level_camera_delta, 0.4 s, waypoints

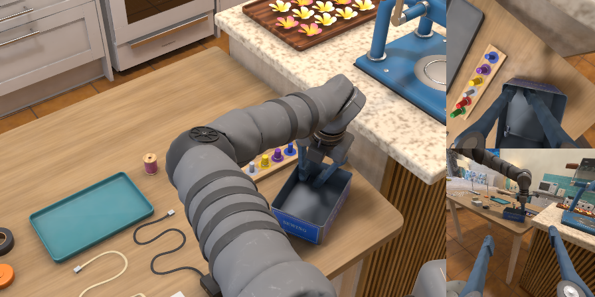R 537 789 652, -88 18 44, 37 -34 86, 124. L 167 906 866, -7 97 21, 85 17 -49, 15. Camera 935, -1 69 73, 100 2 0

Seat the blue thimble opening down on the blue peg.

R500500500 L498503497500500500500
